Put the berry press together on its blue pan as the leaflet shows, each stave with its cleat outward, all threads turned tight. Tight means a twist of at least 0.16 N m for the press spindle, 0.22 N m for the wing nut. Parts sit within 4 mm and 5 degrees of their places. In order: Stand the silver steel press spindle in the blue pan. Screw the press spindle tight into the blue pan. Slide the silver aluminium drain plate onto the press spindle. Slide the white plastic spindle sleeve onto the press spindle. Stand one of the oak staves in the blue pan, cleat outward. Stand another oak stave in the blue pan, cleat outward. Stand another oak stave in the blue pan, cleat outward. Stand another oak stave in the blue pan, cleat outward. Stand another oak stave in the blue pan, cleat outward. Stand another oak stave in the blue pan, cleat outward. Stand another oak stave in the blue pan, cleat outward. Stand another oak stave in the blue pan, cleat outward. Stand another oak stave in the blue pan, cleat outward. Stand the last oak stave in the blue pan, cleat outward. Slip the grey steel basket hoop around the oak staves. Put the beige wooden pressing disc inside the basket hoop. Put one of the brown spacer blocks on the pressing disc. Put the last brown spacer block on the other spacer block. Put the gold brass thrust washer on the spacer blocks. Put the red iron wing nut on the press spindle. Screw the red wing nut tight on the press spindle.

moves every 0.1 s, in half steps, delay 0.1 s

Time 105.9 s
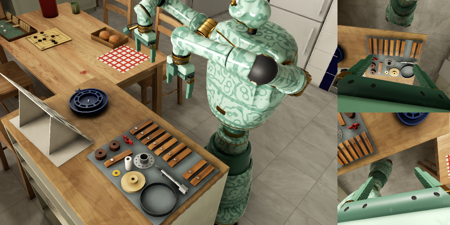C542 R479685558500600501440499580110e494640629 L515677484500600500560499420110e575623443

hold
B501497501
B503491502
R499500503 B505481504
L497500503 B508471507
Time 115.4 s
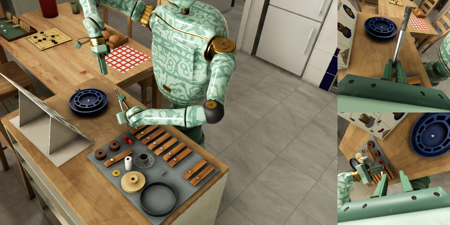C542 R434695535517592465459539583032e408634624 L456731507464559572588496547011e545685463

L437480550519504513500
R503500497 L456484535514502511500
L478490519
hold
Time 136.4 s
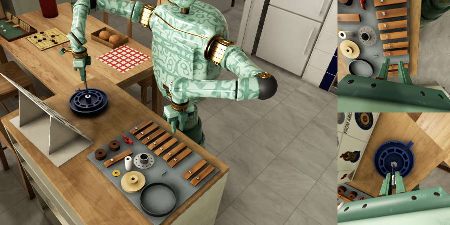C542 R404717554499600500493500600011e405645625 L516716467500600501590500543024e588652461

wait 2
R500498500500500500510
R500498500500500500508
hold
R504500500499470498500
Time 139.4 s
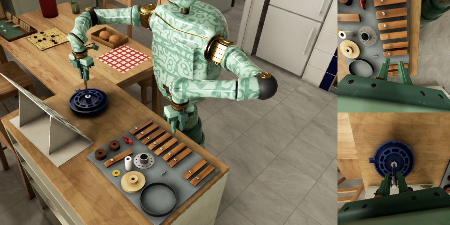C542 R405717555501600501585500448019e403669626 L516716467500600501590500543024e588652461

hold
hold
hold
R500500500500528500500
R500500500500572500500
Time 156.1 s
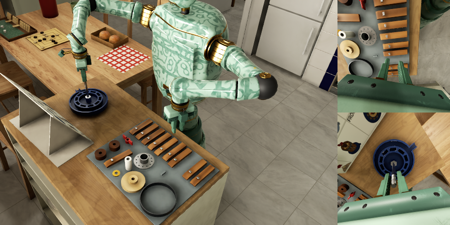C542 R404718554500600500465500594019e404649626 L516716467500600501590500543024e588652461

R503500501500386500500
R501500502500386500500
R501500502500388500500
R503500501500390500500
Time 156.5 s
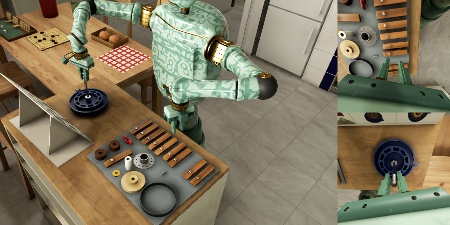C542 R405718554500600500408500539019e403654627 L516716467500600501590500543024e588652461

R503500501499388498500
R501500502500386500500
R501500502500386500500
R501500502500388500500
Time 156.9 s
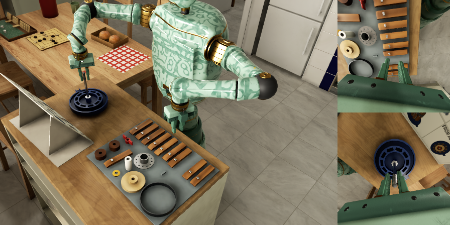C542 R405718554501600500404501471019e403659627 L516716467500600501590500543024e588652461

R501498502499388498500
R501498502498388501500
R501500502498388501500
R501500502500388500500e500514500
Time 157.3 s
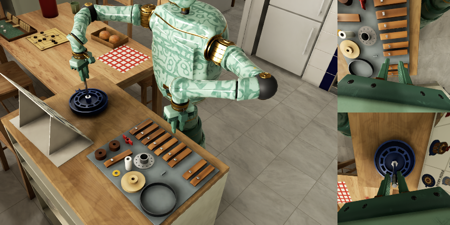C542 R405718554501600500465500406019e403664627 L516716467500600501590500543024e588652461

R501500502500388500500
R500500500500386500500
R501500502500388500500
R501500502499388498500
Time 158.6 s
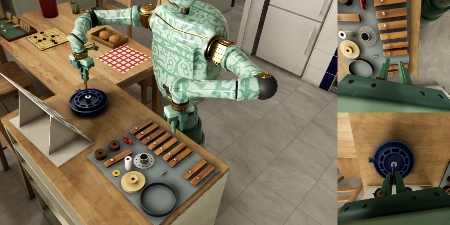C542 R405718554501600500586500450011e403671627 L516716467500600501590500543024e588652461

R502498499500572500500
R502498499500602500500
R500498500500610500500
R500498500500612500500
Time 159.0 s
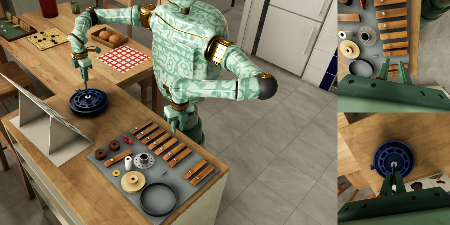C542 R405718554501600500557499418011e403668627 L516716467500600501590500543024e588652461

R501498502503614501500
R499498503502614499500
R499498503502612499500
R499498503502612499500
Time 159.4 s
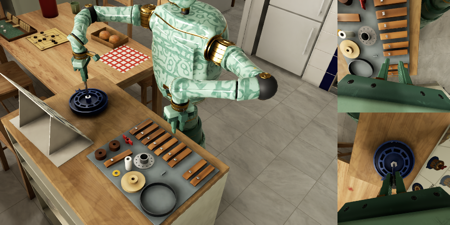C542 R405718554501600499490500401011e403664627 L516716467500600501590500543024e588652461

R500498504502612499500
R500498504502612499500
R501498506502612499500
R501498506502612499500
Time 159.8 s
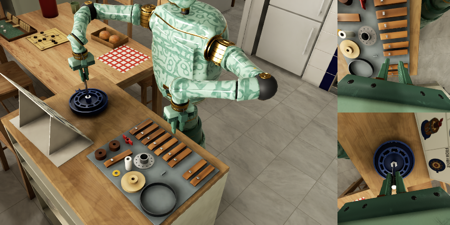C542 R405718553501600499415500447011e403660627 L516716467500600501590500543024e588652461

R501498506502612499500
R503498507502614499500
R503498507502612499500e503470497
R503498507501612497500
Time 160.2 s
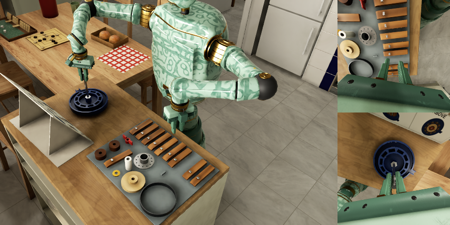C542 R404718553500600499401500515011e403656627 L516716467500600501590500543024e588652461

R505498506501612497500
R505498506501612497500
R506498504501612497500
R503498503501584497500
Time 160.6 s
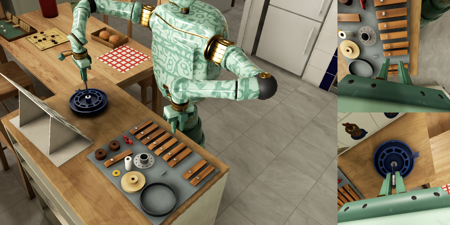C542 R404718554499600499452500588011e404650626 L516716467500600501590500543024e588652461

R503498503499540498500
hold
R503498501500502500500
hold
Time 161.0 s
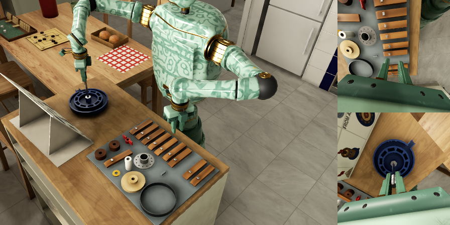C542 R404718554500600500487500599011e404648625 L516716467500600501590500543024e588652461

R503498501500500500510
hold
R501498502500500500519
R501498502500474500500
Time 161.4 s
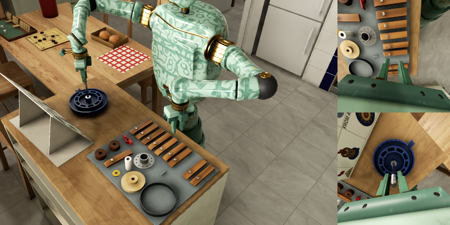C542 R405718554500600500488500599021e404648625 L516716467500600501590500543024e588652461

R500500500500434500500
R500500500500406500500
R502500499500396500500
R503500501500396500500
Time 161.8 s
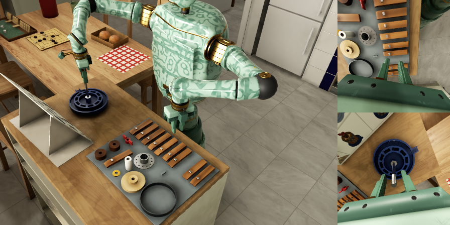C542 R405718554500600500450500587040e404651626 L516716467500600501590500543024e588652461

R501500502500396500500
R501498502500396500500
R501500502500396500500
R503500501500396500500
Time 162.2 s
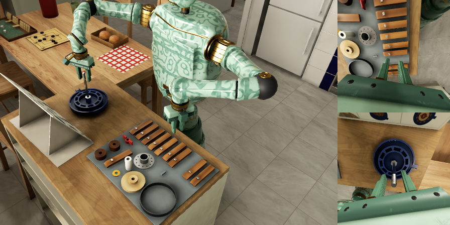C542 R405718554500600500404500529040e403655627 L516716467500600501590500543024e588652461

R501500502500396500500
R501500502500396500500
R501500502500396500500
R501498502500396500500e500512504
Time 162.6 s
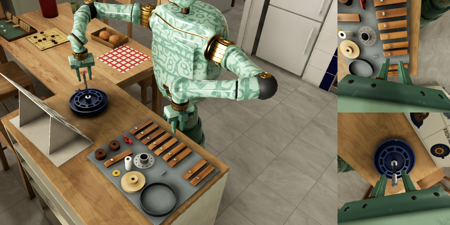C542 R405718554501600500410500456040e403660627 L516716467500600501590500543024e588652461

R501498502500396500500
R501502502502420504500
R500506500502460510500
R498512501504484518500
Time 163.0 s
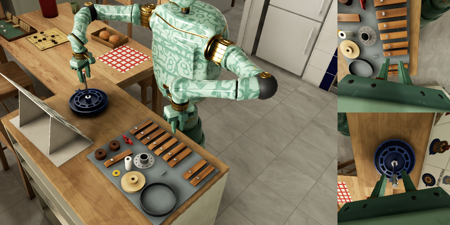C542 R405718554500600500459500409040e403662627 L516716467500600501590500543024e588652461

R498516501507490525500
R496520502509488529500
R496520502508486534500
R496520502508488534500
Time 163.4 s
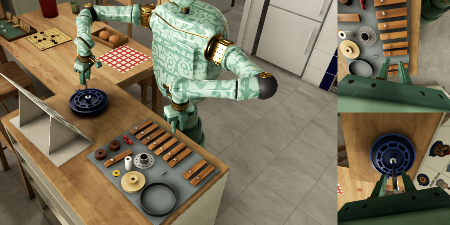C542 R404722554484599504469498405040e403663624 L516716467500600501590500543024e588652461

R496518502508488534500
R496518502508486534500
R498518501508486534500
R498518501508486534500
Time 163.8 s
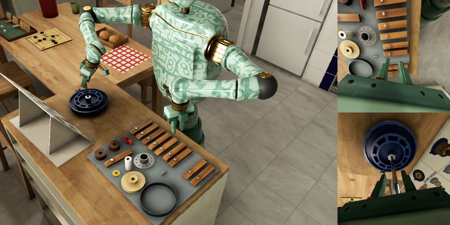C542 R404726555460591506479497402040e403665620 L516716467500600501590500543024e588652461

R497520499508486534500
R497524499506486532500
R497530499506484532500
R497538499504482529500
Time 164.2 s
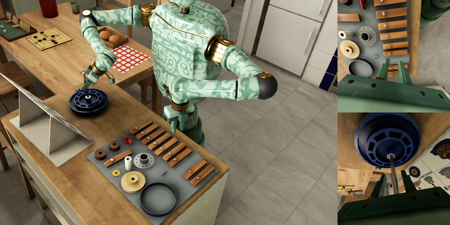C542 R403730554439579505490499401040e403667613 L516716467500600501590500543024e588652461

R498548501502480525500
R500552500502484519500
R500552500501490513500
R500546500501494506500
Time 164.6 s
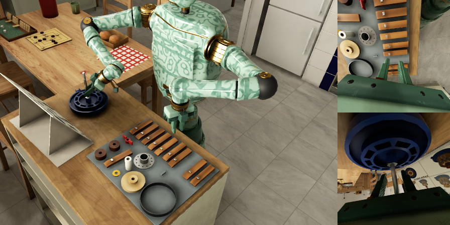C542 R403740554425567498502500400040e405675610 L516716467500600501590500543024e588652461

R501542502
R501528502
R503512501
hold
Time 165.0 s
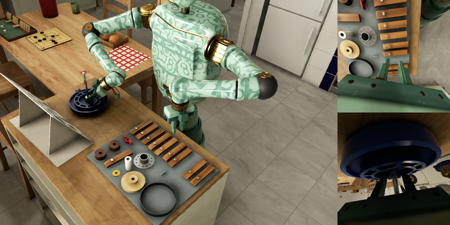C542 R403748554424565497505500400040e406681609 L516716467500600501590500543024e588652461

hold
hold
R498500501500506500500
R499500503500514500500
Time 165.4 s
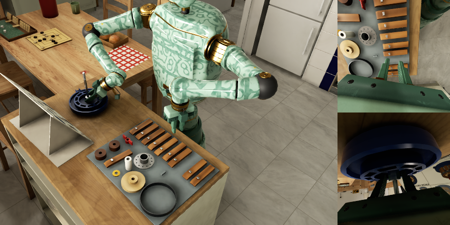C542 R403749554424565497505500400040e406681609 L516716467500600501590500543024e588652461

R501500502500524500500
R501500502497530499497
R502502499497534499500
R501502502500536500500
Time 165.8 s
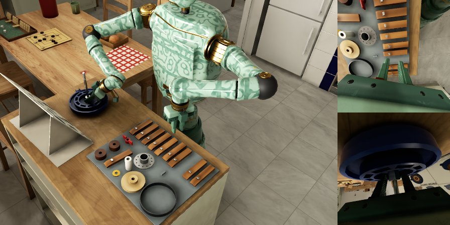C542 R402749554425565510487499401037e407682604 L516716467500600501590500543024e588652461

R501500502500534500500
R503500501499532498500
R503500501499526498500
R503500501500518500500
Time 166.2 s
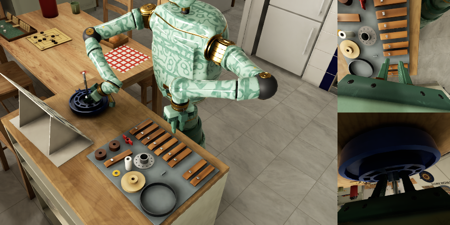C542 R403750554430566527463499407037e409681597 L516716467500600501590500543024e588652461

R501500502500508500500
hold
hold
R501500502500500500462
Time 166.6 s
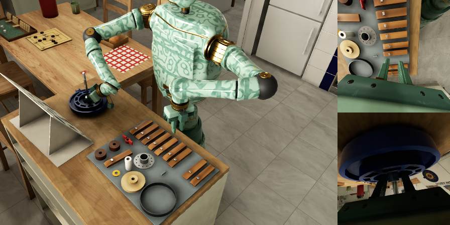C542 R403750555431566531458500409037e410680594 L516716467500600501590500543024e588652461

hold
hold
hold
R500500500500502500500
R500498500500514500500
